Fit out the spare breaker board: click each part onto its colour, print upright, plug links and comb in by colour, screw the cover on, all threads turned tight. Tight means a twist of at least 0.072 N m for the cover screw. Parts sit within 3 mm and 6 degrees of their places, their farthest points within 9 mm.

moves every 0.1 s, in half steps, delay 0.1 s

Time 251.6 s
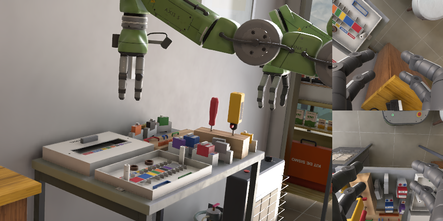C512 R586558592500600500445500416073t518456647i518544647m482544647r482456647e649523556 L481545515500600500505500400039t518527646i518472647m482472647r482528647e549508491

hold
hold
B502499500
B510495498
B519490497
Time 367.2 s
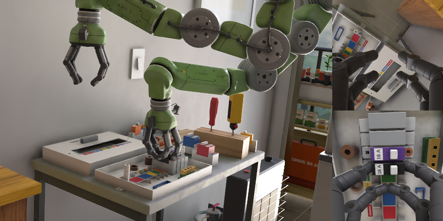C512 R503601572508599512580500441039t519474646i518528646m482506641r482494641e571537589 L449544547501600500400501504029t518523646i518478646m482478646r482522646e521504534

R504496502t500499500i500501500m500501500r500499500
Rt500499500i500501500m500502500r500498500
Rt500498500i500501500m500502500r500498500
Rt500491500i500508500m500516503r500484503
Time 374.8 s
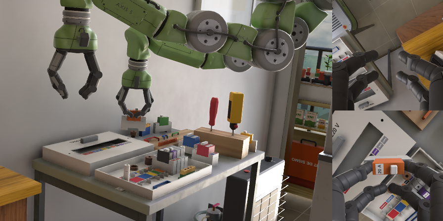C512 R480576595498599515600503495039t519474647i518529646m482508641r482491641e557524597 L450544499500600500407500463029t518523646i518478646m482478646r482522646e522505516

R527482392500566503500
R545482401499560501500
R563488412497552500500
R576508435497540497500
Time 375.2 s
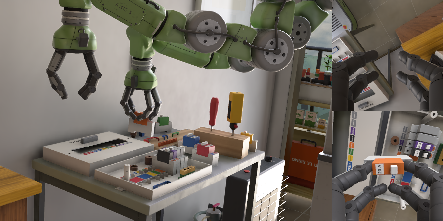C512 R488573573503599514588504453039t519474647i518529646m482508641r482491641e560524587 L450544499500600501407501463029t518523646i518478646m482478646r482522646e522505516

R575528458497528494500
R554550479497516494500
R529564490497508497500
R511568498
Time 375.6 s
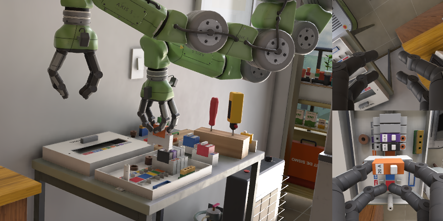C512 R500583567508599512581501441039t519474647i518529646m482508641r482491641e567531586 L451544499500600500407500463029t518523646i518478646m482478646r482522646e522505516

R504564502
R501550501
R504538502
R506518500
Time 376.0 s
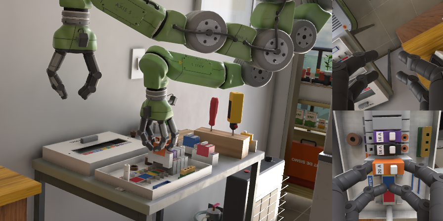C512 R500595567508599512580500441039t519474647i518529646m482508641r482491641e568533586 L450544499500600501407501463029t518523646i518478646m482478646r482522646e522505516

R506506500
hold
hold
hold
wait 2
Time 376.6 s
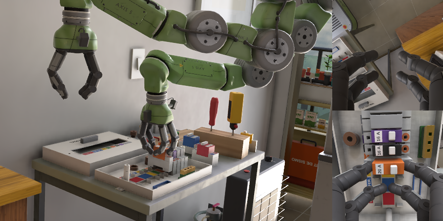C512 R500596567508599511580500441039t519474647i518529646m482508641r482491641e568533586 L450544499500600501407501463029t518523646i518478646m482478646r482522646e522505516

R504496502
hold
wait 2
R504498504
R507500507499500501500
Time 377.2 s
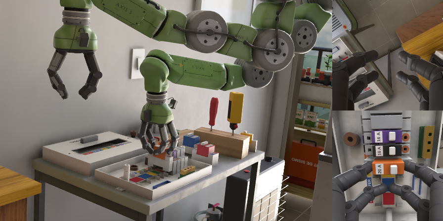C512 R500595567508599511581501441039t519474647i518529646m482508641r482491641e568534587 L450544499500600501407501463029t518523646i518478646m482478646r482522646e522505516

R507500507
R505502503
hold
R503502500
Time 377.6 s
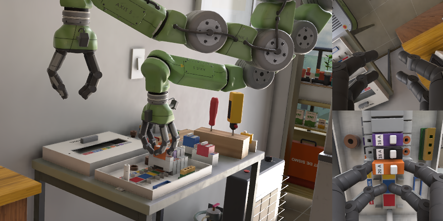C512 R500596568507599511580500441039t519474647i518529646m482508641r482491641e569535587 L450544499500600501407501463029t518523646i518478646m482478646r482522646e522505516

R503504500
R503506500
R503508500
R504506502
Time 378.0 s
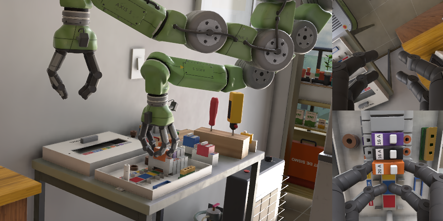C512 R500598568507599511580500441039t519474647i518529646m482508641r482491641e569535587 L450544499500600501407501463029t518523646i518478646m482478646r482522646e522505516

R504502502
hold
hold
R503506500t500522492i500467487m500490495r500509496
R503512500t500528489i500459482m500483491r500516492
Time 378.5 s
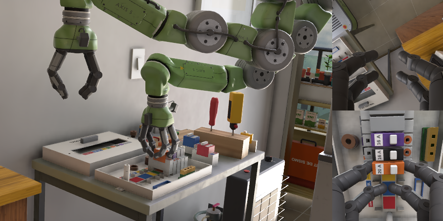C512 R500598568507599511580501441039t519474647i518529646m482508641r482491641e569535587 L450544499500600501407501463029t518523646i518478646m482478646r482522646e522505516

R504514502t500528488m500484491r500516492
R507518502t500530487i500457481m500484491r500517491
R507520502
R508524503
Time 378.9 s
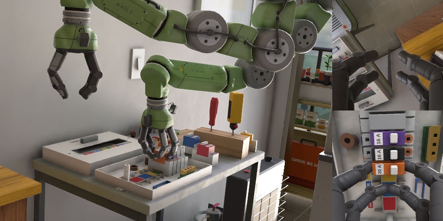C512 R500600568507599511580501441038t519475646i518529646m482505640r482495640e569534587 L451544499500600501407500463029t518523646i518478646m482478646r482522646e522505516

R508524503
R511528503
hold
hold
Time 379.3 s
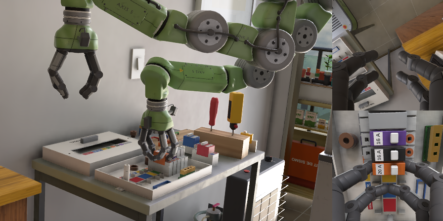C512 R500601568507599511580501441038t519475646i518529646m482505640r482495640e568534587 L451544499500600501407500463029t518523646i518478646m482478646r482522646e521505516

hold
R508516503t499516495i500477494m500492496r500508496
R507506502t500499500i500499500m500499500r500501500
R505498503497500500500i500501500m500501500r500499500
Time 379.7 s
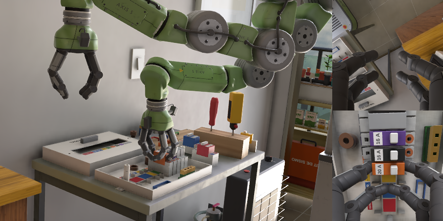C512 R500600568508599512581501441040t519474646i518529646m482506640r482494640e568534587 L450544499500600501407500463029t518523646i518478646m482478646r482522646e521506516

R504494502t500499500i500501500m500501500r500499500
Rt500499500i500501500m500502500r500498500
R503494500t500498500i500501500m500502500r500498500
Rt500491500i500508500m500516503r500484503
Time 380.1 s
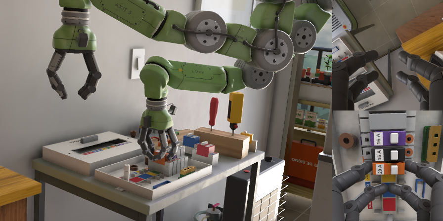C512 R500600568508599510581500441044t519471646i518532646m482508641r482492640e569535587 L450544499500600501407501463029t518523646i518478646m482478646r482522646e522505516

Rt500489500i500512500m500524505r500476505
R504500499t499492500i500509500m500524505r500476505
R504500499t499498500i500503500m500517503r500483503
Ri500498500m500509501
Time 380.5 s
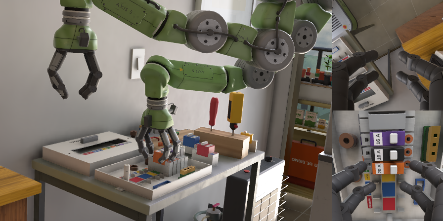C512 R500600568508599510581500441063t519462646i518541646m482530646r482470645e569535587 L450544499500600501407501463029t518523646i518478646m482478646r482522646e522505516

Rt500501501i500496501m500505501
Rr500498501
hold
R504496502t500497500i500502500m500504500r500496501
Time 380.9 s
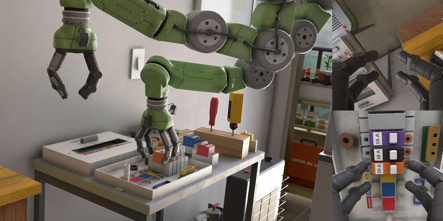C512 R500600568508599510581500441059t518463647i518538647m482537647r482464647e569535587 L450544499500600501407501463029t518523646i518478646m482478646r482522646e522505516

R504482502r500496500
R503466503
R502452517499506501500
R504448537499514501500
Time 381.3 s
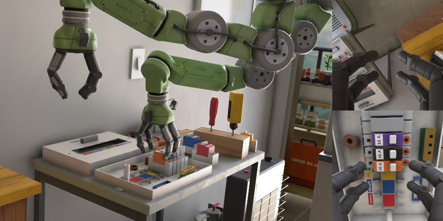C512 R500594569507599510580500439064t518460647i518540647m482540647r482460647e569535588 L450544499500600501407501463029t518523646i518478646m482478646r482522646e522505516

R505456563497524503500
R504472585494534503500
R504488601493540504500
R504496609494544505500
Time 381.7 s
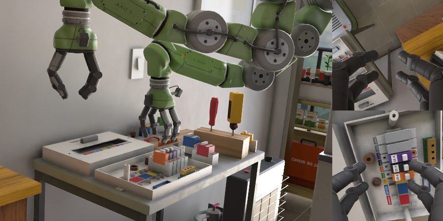C512 R501587586506600504564499423064t518460647i518540647m482540647r482460647e572538597 L450544499500600501407501463029t518523646i518478646m482478646r482522646e522505516

R505500611495544507500
R504500609495544507500
R505500608497544508500
R505500608497544508500
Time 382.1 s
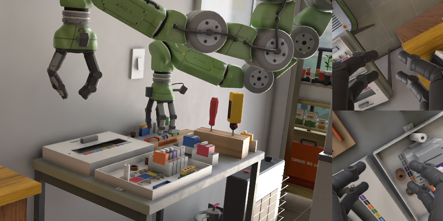C512 R501587609501600498535498406064t518460647i518540647m482540647r482460647e576541608 L450544499500600501407501463029t518523646i518478646m482478646r482522646e522505516

R506502609498544507500
R505502611501544507500
R504500609502546509500
R505500608502546509500
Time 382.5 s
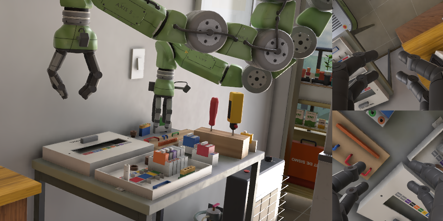C512 R501588633495600498503498400064t518460647i518540647m482540647r482460647e578542616 L450544499500600501407501463029t518523646i518478646m482478646r482522646e522505516

R505500608502546509500
R505500608502548509500
R505500608504548507500
R505500608505546506500
